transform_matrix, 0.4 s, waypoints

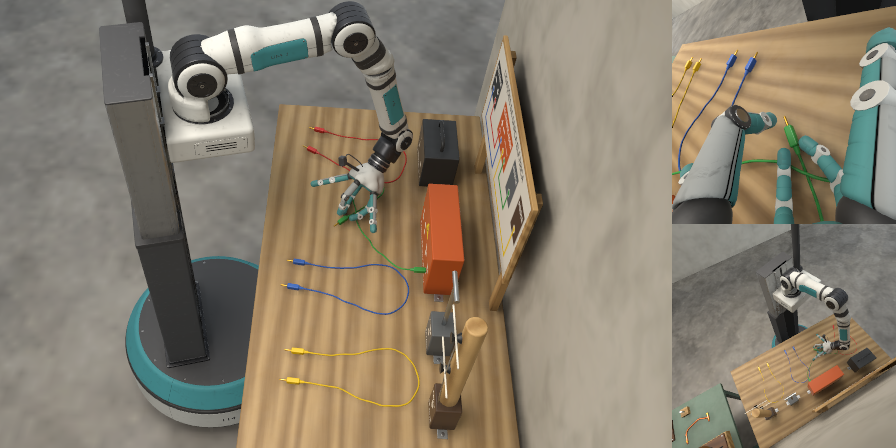R 409 -98 38, -64 -40 -66, 55 35 -76, 40, tips 0 -28 147, 113 -36 129, 16 23 147, -16 22 147, -113 -37 129. Base. Camera 14 -1300 1600, 18 59 -79, 97 -24 5
matrix: -0.535 0.554 -0.638 0.409 0.845 0.351 -0.404 -0.098 0.000 -0.755 -0.656 0.038; gripper: 0.040; thumb: 0.000 -0.028 0.147; index: 0.113 -0.036 0.129; middle: 0.016 0.023 0.147; ring: -0.016 0.022 0.147; little: -0.113 -0.037 0.129
base: 0.000 0.000 0.000

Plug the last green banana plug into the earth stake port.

matrix: -0.536 0.554 -0.637 0.405 0.844 0.351 -0.405 -0.100 0.000 -0.755 -0.656 0.025; gripper: 0.026; thumb: 0.000 -0.018 0.143; index: 0.111 -0.036 0.131; middle: 0.011 0.016 0.144; ring: -0.011 0.015 0.144; little: -0.111 -0.036 0.131
